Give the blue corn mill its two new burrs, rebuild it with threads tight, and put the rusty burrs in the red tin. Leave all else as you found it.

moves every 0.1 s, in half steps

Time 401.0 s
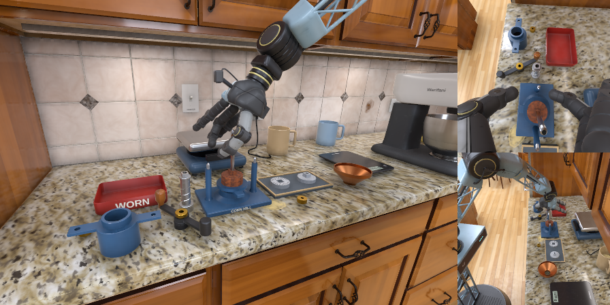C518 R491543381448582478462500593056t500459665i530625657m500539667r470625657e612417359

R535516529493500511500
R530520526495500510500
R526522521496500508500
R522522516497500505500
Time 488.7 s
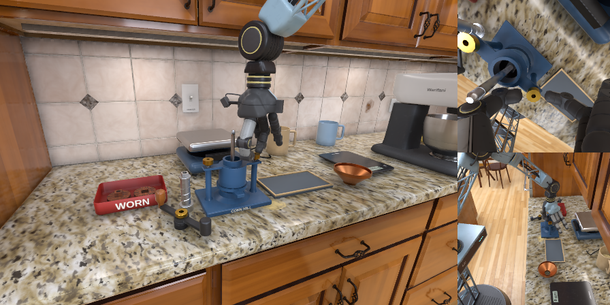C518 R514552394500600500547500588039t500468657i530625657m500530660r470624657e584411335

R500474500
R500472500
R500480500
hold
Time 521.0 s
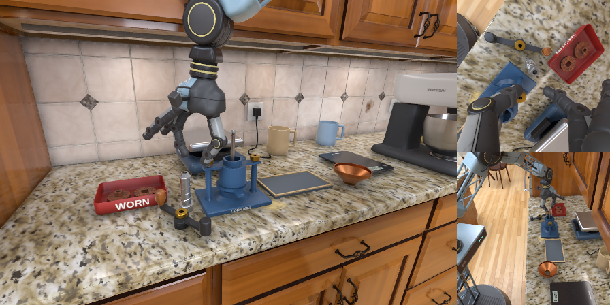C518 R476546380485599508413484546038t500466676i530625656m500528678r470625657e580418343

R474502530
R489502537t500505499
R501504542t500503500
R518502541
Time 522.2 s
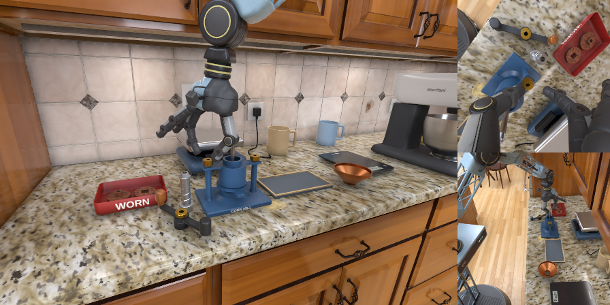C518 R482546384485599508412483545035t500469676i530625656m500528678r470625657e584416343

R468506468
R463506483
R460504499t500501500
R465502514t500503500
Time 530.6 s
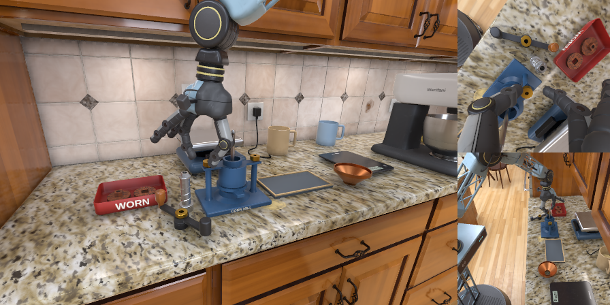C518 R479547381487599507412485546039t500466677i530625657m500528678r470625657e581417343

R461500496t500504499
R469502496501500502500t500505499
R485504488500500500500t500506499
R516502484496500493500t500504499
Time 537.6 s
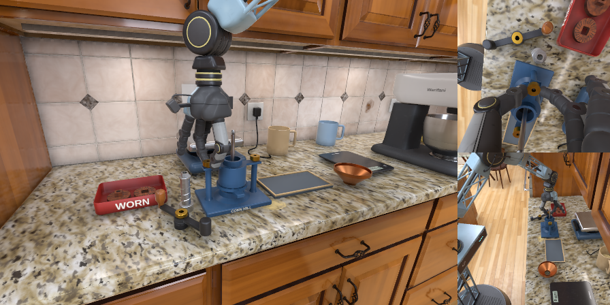C518 R485551383500600500441500580018t500478675i530603673m500519677r470603672e575421342

Rt500520492i500497501m500472487r500496502
Rt500507498i500502499m500490497r500502499
Rt500499500i500505497m500500501r500506497
Rm500501500
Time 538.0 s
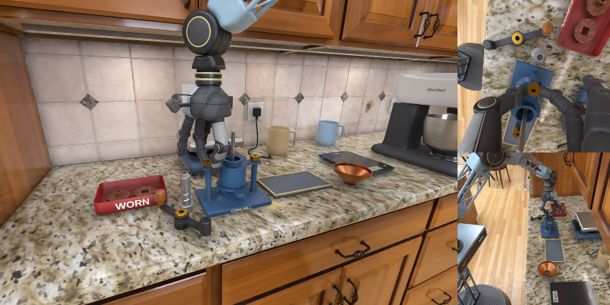C518 R485551383500600500441500580020t500477676i530601674m500520678r470600674e574420342

Rt500500499
Rt500500499m500500499
Rt500498499m500501499
Rt500493500i500507496m500506500r500507496
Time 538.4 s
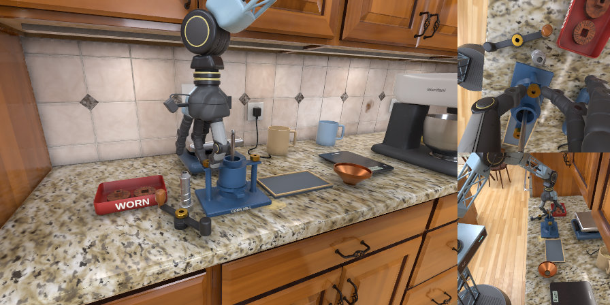C518 R484551382500600500441500581026t500474675i530604672m500523677r470604672e574421342

Rt500492500i500513491m500508500r500513491
Rt500495501i500516489m500506501r500514490
Ri500513490r500513490
Ri500509493r500509493
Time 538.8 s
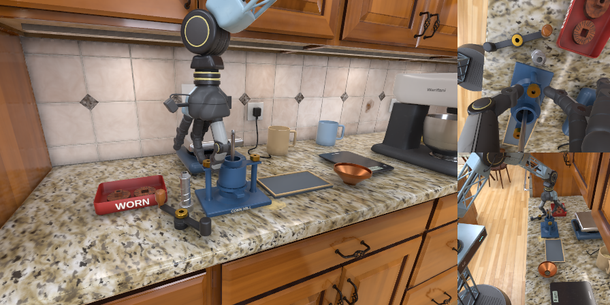C518 R484551382500600500441500581038t500468676i530619661m500530678r470618662e574421342

Rr500506495
hold
Ri500501499
R500496500
R500492500
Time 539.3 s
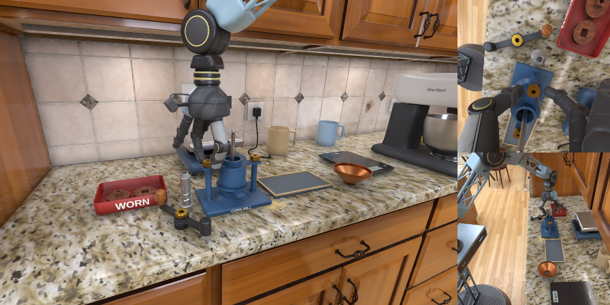C518 R484550382500600500441500581039t500468676i530623658m500530678r470624657e574421342

R500484500
R502476499i500502498
R502468499
R500466500
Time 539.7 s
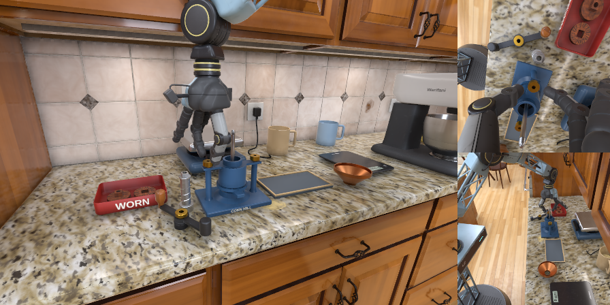C518 R484545382500600500441500581039t500468676i530623659m500530678r470624657e576419341

R500478500
hold
hold
R500500500
R500500500t500502500i500502498m500498500
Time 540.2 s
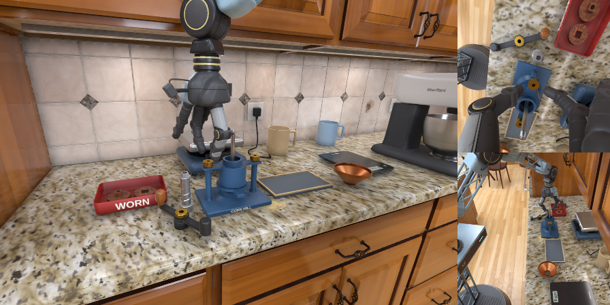C518 R484543382500600500441500581038t500468676i530623659m500530678r470624657e576418340

R500510500t500504499i500501499m500494498r500499501
R501520502t500501500i500502498m500498500r500500499
R501528502i500504497
R503528501r500501499
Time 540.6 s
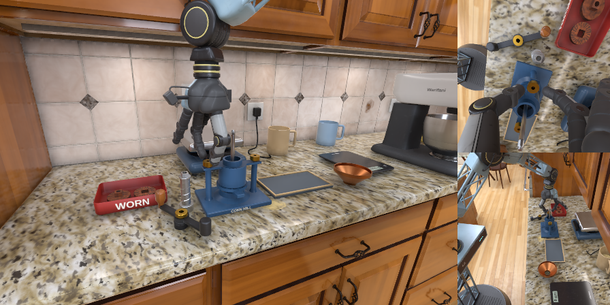C518 R484548382500600500441500581034t500470676i530623658m500528678r470624657e575419341

R502522499i500502498
R500516500
R500508500
hold
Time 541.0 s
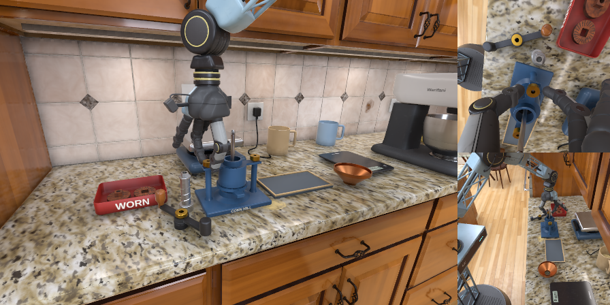C518 R484551382500600500441500581035t500470676i530625657m500528678r470625657e574421342

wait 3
Rt500503500m500496500
Rt500505500m500495500
Rm500495500
Rt500505500m500495500
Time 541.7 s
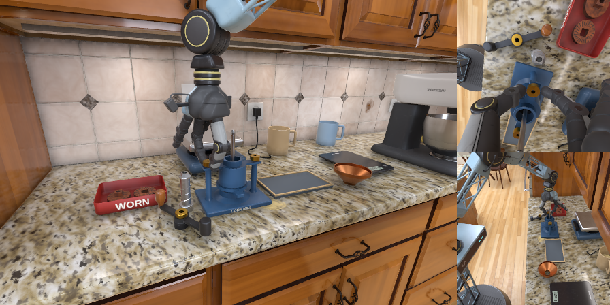C518 R484550382500600500441500581027t500473676i530625657m500524678r470625657e574421342

Rt500505500m500495500
Rt500503499m500495498r500499501
Rt500514495i500495504m500478491r500495505
Rt500525489i500493506m500463481r500493506
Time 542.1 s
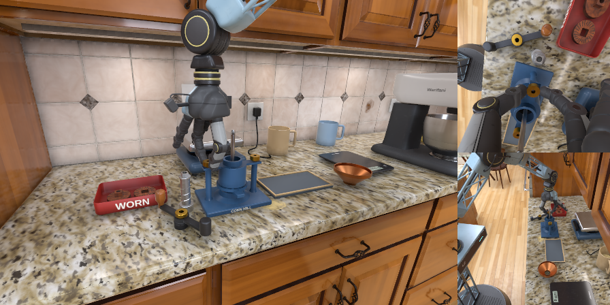C518 R484551382500600500441500581021t500476676i530622659m500520678r470623659e574421342

R500500500500518500500t500527487i500493506m500461478r500493506
R500500500500550500500t500528488i500492506m500461479r500492506
R500498500500574500500t500526488i500492506m500462480r500492506e489496480
R500498500500582500500i500492506r500492506
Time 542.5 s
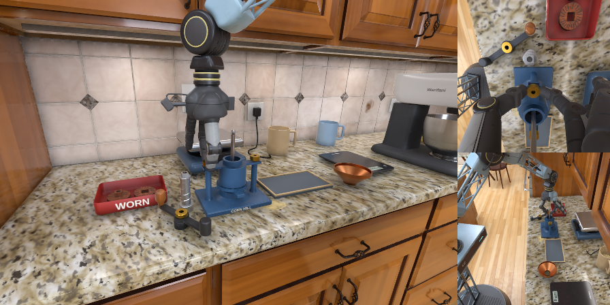C518 R484551382500600500468500595019t500477675i530614665m500519677r470614665e572420340

R500498500500564500500i500492505r500492505
R497498499501532502500t500527488i500492505r500492505
R494498500501510502500i500492505r500493504
Ri500492504r500493504
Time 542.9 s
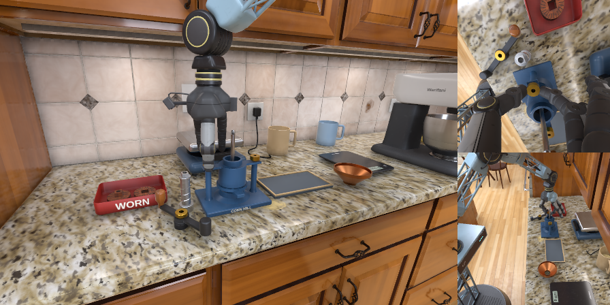C518 R485551382500600500497500600019t500477675i530604672m500519677r470604672e571419337

hold
R494498500500518500500t500526489i500496502r500495502
R494498500500548500500i500496502
R496498501500554500500i500496502r500497501
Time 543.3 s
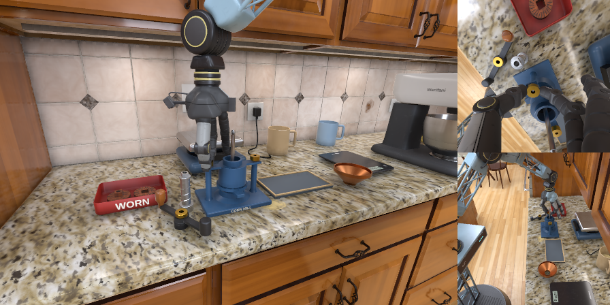C518 R484551382500600501518499598020t500477675i530597675m500520678r470598675e570419335

R500498500500532500500m500462480r500496502
R502500499498510501500
Rt500525489m500463480
Rt500524490m500463481
Rt500513496m500480492
Rt500501500m500499500r500501500
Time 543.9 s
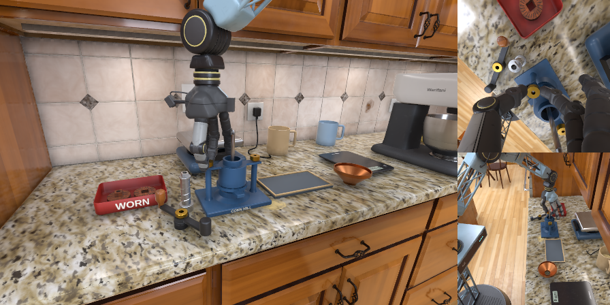C518 R484550382500600501525499597021t500476675i530595676m500520678r470595677e569419334

Rt500499500m500501500
hold
Rt500499500m500501500
hold
Rt500495500i500502499m500505500r500502499
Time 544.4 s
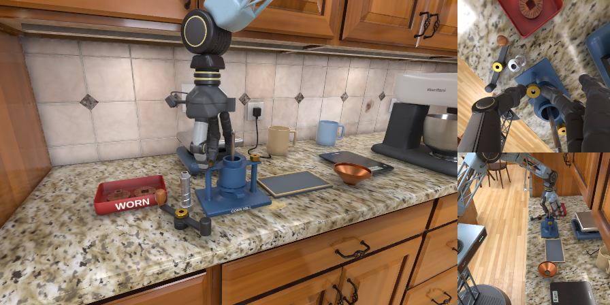C518 R484551382500600500526500597025t500474676i530595676m500523679r470596676e569419334

Rt500492499i500515492m500509499r500514492
Rt500492500i500522487m500507500r500516491
Rt500496500i500522486m500504500r500516490
Rt500500501i500514490r500514490
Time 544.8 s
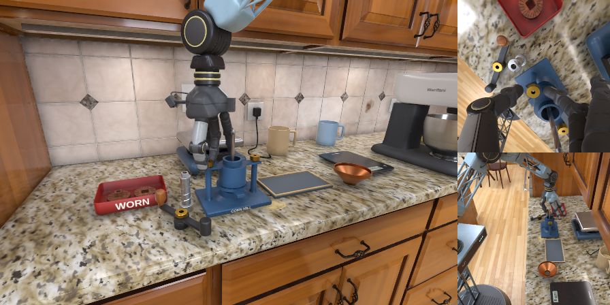C518 R484551382500600500526500597039t500467675i530612667m500530678r470609669e569419334

Rt500501500i500509493r500512490
Rr500510492
Rt500501500i500503497r500506495
R500498500i500503497
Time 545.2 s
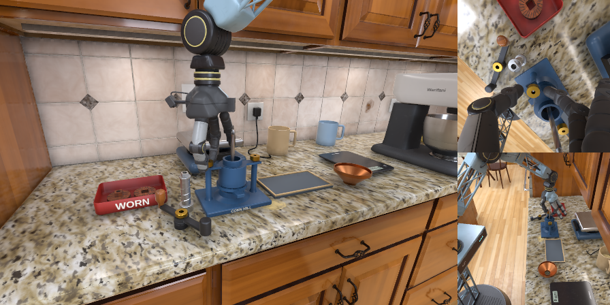C518 R484551382500600500526500597039t500468676i530622660m500530678r470624658e569419334

R500494500i500504497r500501499
R500488500i500505496
R502480499i500503497
R502472499
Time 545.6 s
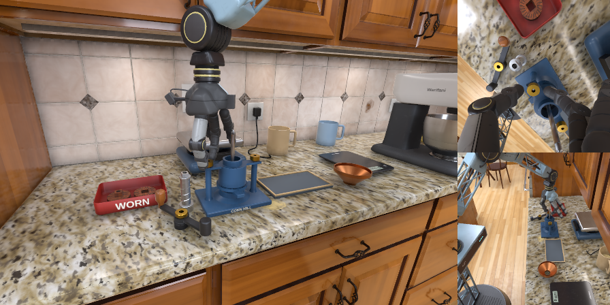C518 R484548382500600500526500597038t500468676i530625657m500530678r470624657e570418334

R500466500
R500472500i500503497
R501486502
hold
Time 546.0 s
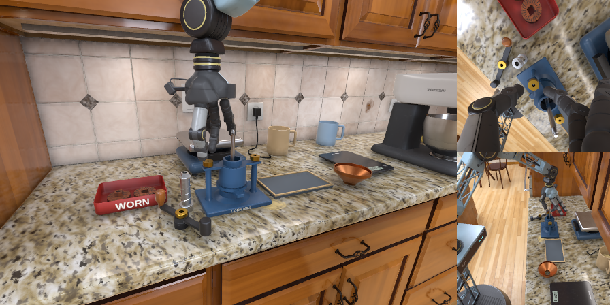C518 R484543382500600500526500597038t500468676i530622659m500530678r470625657e572417332

hold
hold
R499492498500496500500
R497486497502490499500
